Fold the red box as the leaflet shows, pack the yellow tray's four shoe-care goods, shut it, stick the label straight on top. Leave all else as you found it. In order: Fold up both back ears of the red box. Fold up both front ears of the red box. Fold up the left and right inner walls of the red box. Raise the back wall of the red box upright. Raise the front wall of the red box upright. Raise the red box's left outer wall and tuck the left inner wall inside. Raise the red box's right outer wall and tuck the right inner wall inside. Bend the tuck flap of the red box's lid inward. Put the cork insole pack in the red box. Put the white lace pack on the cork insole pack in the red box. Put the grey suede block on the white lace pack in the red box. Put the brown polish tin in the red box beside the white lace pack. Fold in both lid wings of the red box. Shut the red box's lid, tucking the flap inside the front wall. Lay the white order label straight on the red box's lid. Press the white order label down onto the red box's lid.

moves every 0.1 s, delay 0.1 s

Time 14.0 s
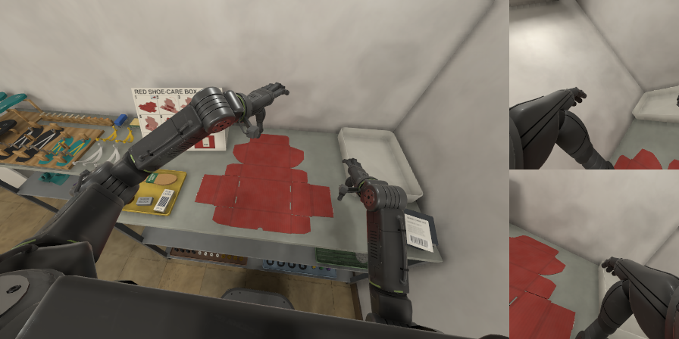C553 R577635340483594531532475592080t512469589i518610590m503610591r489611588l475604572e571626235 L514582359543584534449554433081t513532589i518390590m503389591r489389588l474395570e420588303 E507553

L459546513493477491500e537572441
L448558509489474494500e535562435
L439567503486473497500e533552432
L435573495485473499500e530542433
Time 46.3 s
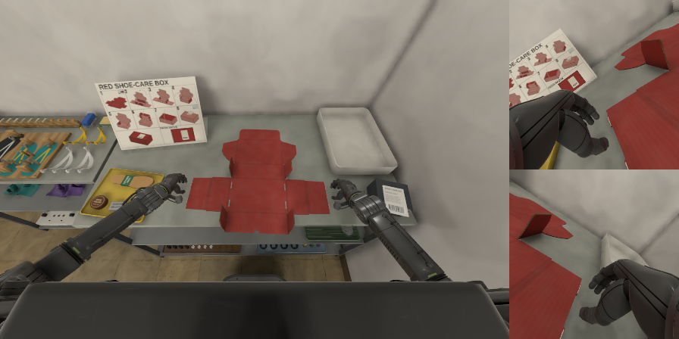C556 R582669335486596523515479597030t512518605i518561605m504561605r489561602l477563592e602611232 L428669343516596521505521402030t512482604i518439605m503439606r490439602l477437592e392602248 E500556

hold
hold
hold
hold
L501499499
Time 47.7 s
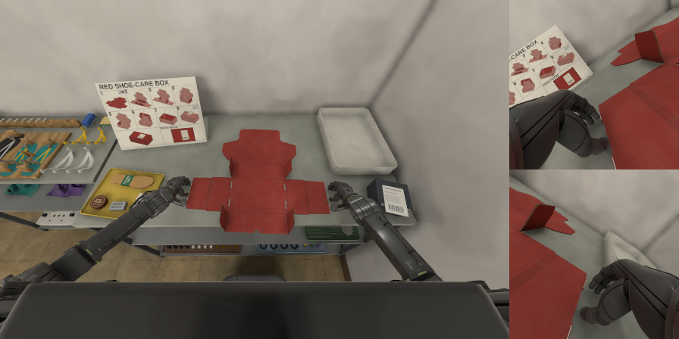C556 R581675336486596523515479597029t512519605i518561605m504561605r489561602l477563592e599613234 L431675343516596521505521402029t512481604i518439605m503439606r490439602l477437592e396606249 E500556

R489478500t501499500 L511477499e493493501
R486467500500500501500 L514466499500500499500t503501501e488489501
R480461499500499503500t506499500 L520461498501500498500t506501501e489489502
R472461499501499505500t509499500 L528462497501501495500t509501501
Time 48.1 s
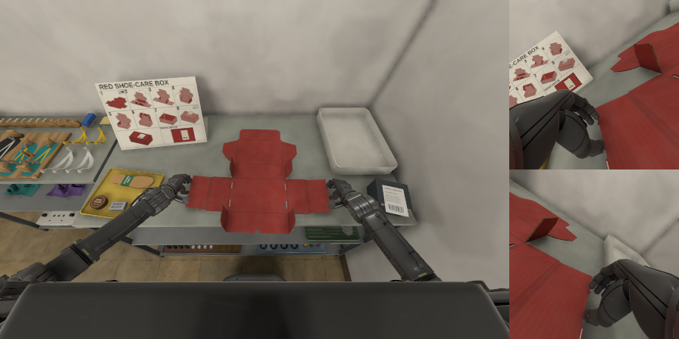C556 R577668336486596523515479597029t505519604i518561605m504561605r489561602l477563592e598613233 L434668342516596521505521402030t505482604i518439605m503439606r490439602l477437592e395604248 E500556

R465466500501498508500t513499501 L535466497501501492500t512501501
R459474501502498510500t514498501 L541474497500502490500t514502502
R460484501501498511500t516497502 L541483498500502489500t517503502
R484498501501501509500t517497502 L517497500500500491500t518504502
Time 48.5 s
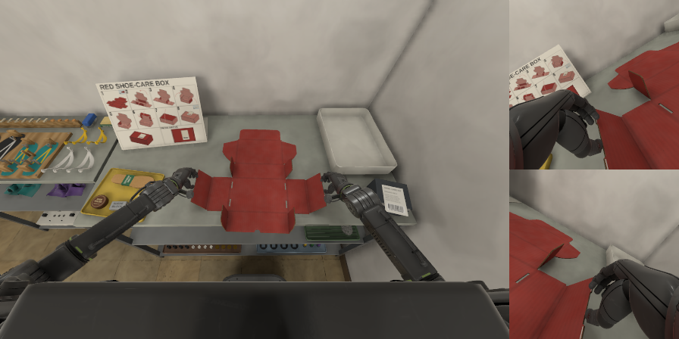C556 R569657337480595524514479597028t504520603i518561605m504561605r489561602l477563592e599613234 L443658342522595522505521402027t504479603i518439605m503439606r490439602l477437592e393602250 E500556

R516511501500503506500t514496501 L485511502500497494500t516505501
R544520500501505503500t506496501 L457521503501495496500t507505501
R556528498501506503500t500497501 L445528502501494497500t500505501
R550536498501506503500t496496501 L450537502501494497500t496505501
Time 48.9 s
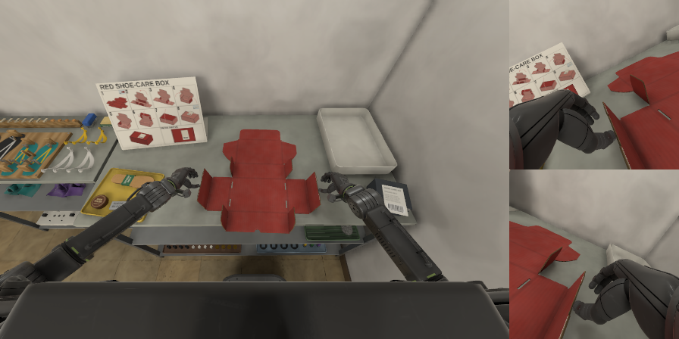C556 R569657337473593525517480596029t525519604i518561605m504561605r489561602l477563592e600612233 L443657342529593522508521403029t526480604i518439605m503439606r490439602l477437592e393602249 E500556

R537542499501506504500t495496501 L464542503501494496500t495506501
R516537500501504504500t497495501 L485537502501496496500t495506501
R498528499501502503500t496497501 L503528499501498497500t496504500
R482510499501501502500t494501500 L518510497t494500500
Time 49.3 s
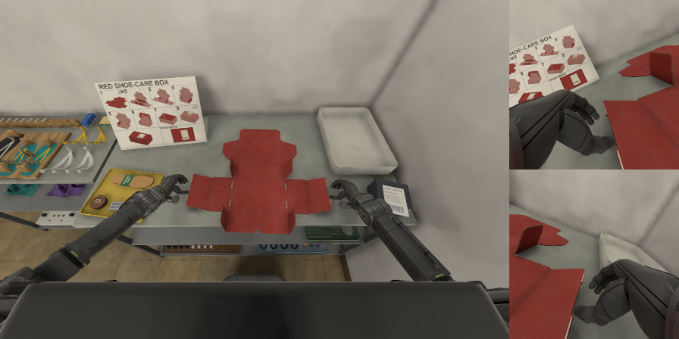C556 R582670335470591527524480595033t519515605i518561605m504561605r489561602l477563592e603610231 L430670342533591525515521403033t519485605i518439605m503439606r490439602l477437592e393603246 E500556

R474493499 L527493497t495497499
R472478500t496503499 L528478498
R474470500 L525470498t498497500
R476466500t499502499e494503495 L523466498t499498500e495495501
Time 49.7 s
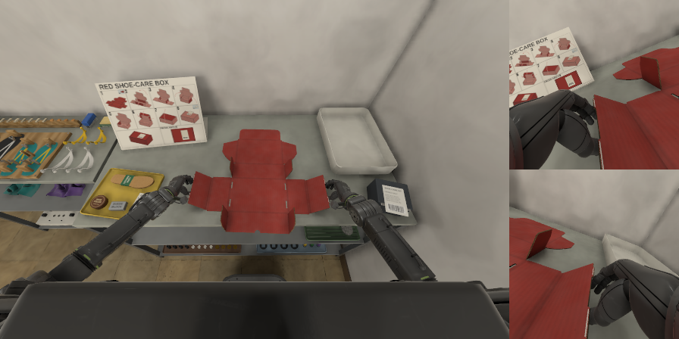C556 R574668336469591528525480595031t513517605i518561605m504561605r489561602l477563592e597614231 L437668342533591525516521404031t513483604i518439605m503439606r490439602l477437592e397607245 E500556

R477465500t500501500 L523466498500500499500
R475467500501500501500 L526467498500500498500
R472470500501499502500 L528469498501501497500
R469473500501499503500 L531472498501501496500t501499500
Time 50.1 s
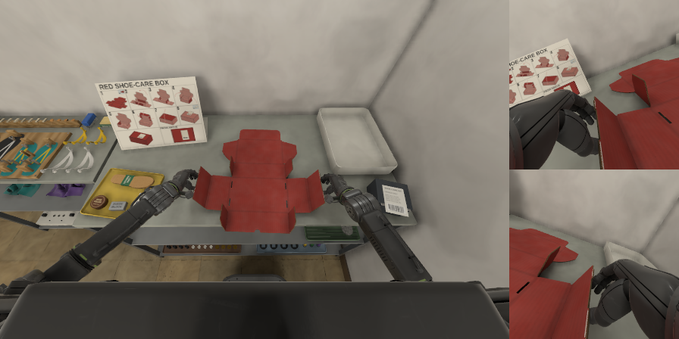C556 R566658336469591528525479595029t512519604i518561605m504561605r489561602l477563592e595615230 L445658342534591525516521404030t511482605i518439605m503439606r490439602l477437592e396606245 E500556

R466476500501499504500 L533476498501501496500
R464480501501499505500 L536481498501501495500t502500500
R462485501502499506500t502499500 L539485497501501495500t503500500
R461490501502498507500t503499500 L540490497501501494500
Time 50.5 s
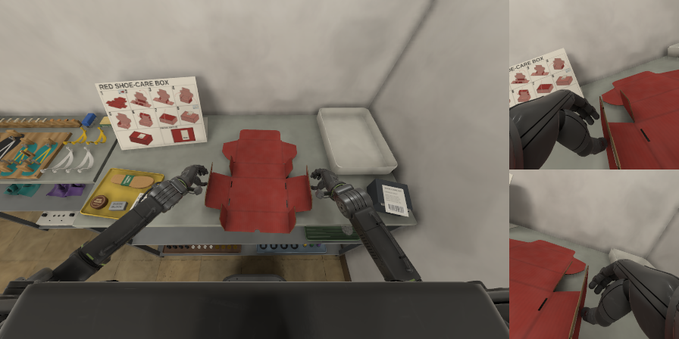C556 R555650337464589529525479595029t510519604i518561605m504561605r489561602l477563592e590618230 L456650341538589526516521404029t511481604i518439605m503439606r490439602l477437592e398608246 E500556

R460495500502498507500 L540494497501502493500t504501500
R460500500502498508500t504499501 L540500498502502492500
R460505501502498509500 L540505498502502491500t503502500
R461511501502498509500 L539511498502502491500e526516500
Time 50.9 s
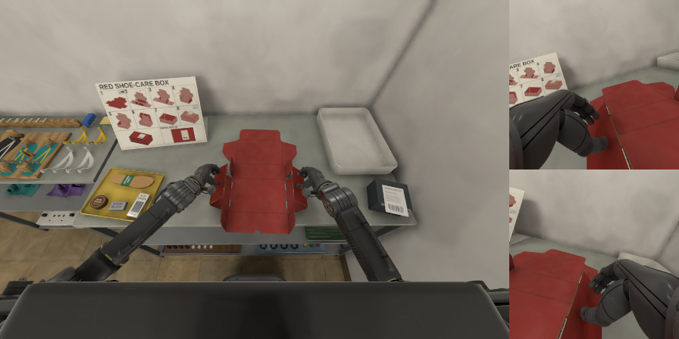C556 R542648337457585530524479595029t512519604i518561605m504561605r489561602l477563592e583622232 L469648341545585526516521404029t513481604i518439605m503439606r490439602l477437592e405613247 E500556

R462515501502498509500 L539514497501502491500e526515500
R462514500502499507500t501499500 L539513497501502493500t501502500e528515501
R466509500 L535508497e527514501
R491494499500501497500 L509494499500499503500t500502501e507504502
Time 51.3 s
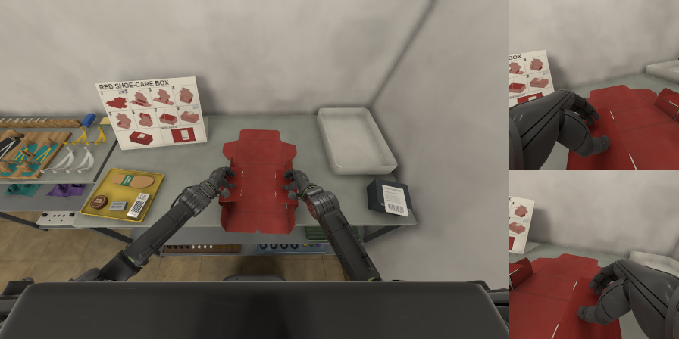C556 R529652338449580531525480595030t514518605i518561605m504561605r490561602l477563592e575624232 L482652340554580526516521403030t515481604i518439605m503439606r490439602l477437592e414618248 E500556

R522479498498502491500t499500500 L478480500499498509500t499501501
R547468498496503485500r500500501 L454469502498496515500t498499500
R555463498496502482500t498500499 L446463502497497518500
R546462498496497481500 L454460502497500520500t498499500
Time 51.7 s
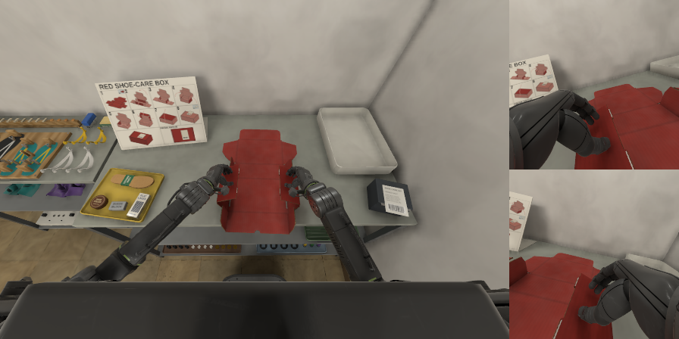C556 R535646338457585530525479595030t514518605i518561605m504560605r490561602l477563592e574625232 L476646340545585526516521404031t514482605i518439605m503440606r490439602l477437592e413618249 E500556

R533463499497490482500t498500499 L469459501497504521500
R516469501499484484500t499500500e542480526 L492466501499510521500t499500500
R504477504500480486500 L514477501500515519500
R496485506502479487500 L531489502501519516500t501500500
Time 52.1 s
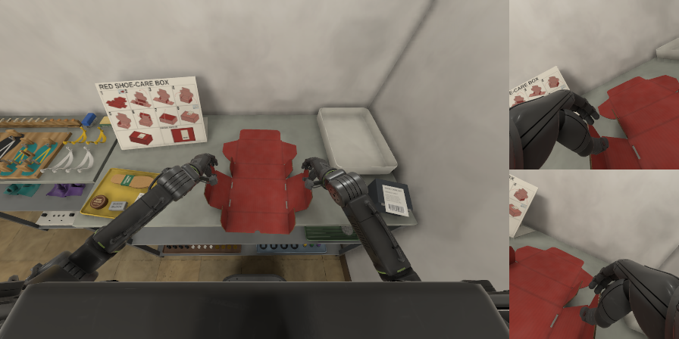C556 R546635337472593524510478597030t512518604i518561605m504561605r490561603l477563592e588620238 L467635341526594522506522403030t512482605i518439605m503440606r490439602l477437592e403610255 E500556

R493491509504478488500 L540499502501520514500t501500500
R492495511506478489500t501500500 L545506502502522513500
R491497512507478490500 L548511502502522512500e523502529
R491499513507478490500 L552519502502522510500e528503527
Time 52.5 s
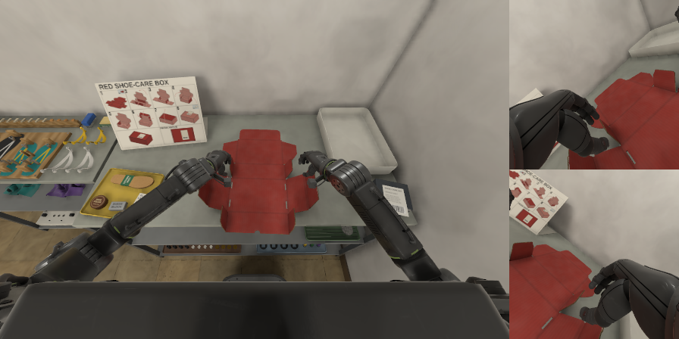C556 R544633340479595521486475596030t512518604i518561605m504561605r490561603l477563592e596614246 L477634341515597519484522404030t513482605i518439605m503440606r490439602l477437592e408610264 E500556

R491500514507478490500 L554528501501520509500e533506524
R492502515507478490500 L554538501500516506500e538510518
R492503515508478490500 L552546500500512504500
R493504515508478490500 L548551499499509502500
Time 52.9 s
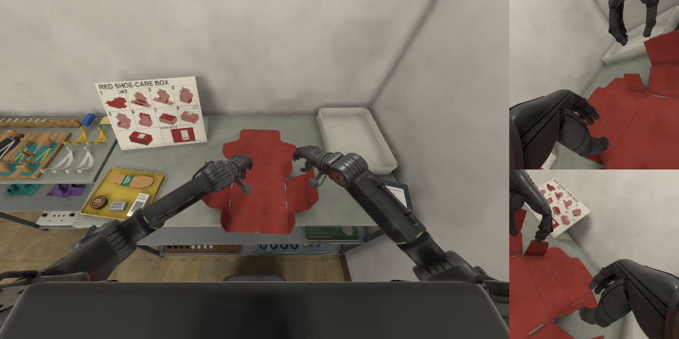C556 R541633345486596525457471586030t513518604i518561605m504561605r490561603l477563592e600609253 L496644342509598517458519411030t513482605i518439605m503440606r490439602l477437592e418611272 E500556

R494506515508478490500 L544554498499507501500
R494507516507478490500 L534559498499505500500
R495509516507478490500 L524560498499503500500
R496511517506478491500 L512545499
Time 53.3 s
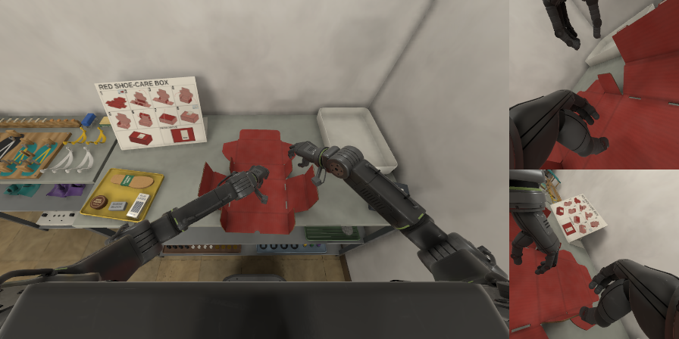C556 R539635351490595530434471569030t513518604i518561605m504561605r490561603l477563592e603604261 L510662342508598516451517415030t513482605i518439605m503439606r490439602l477437592e431616273 E500556

R498513517506478490500 L505525498
R499515517506478490500 L501509498
R500517517505477490500
R501519517505477490500
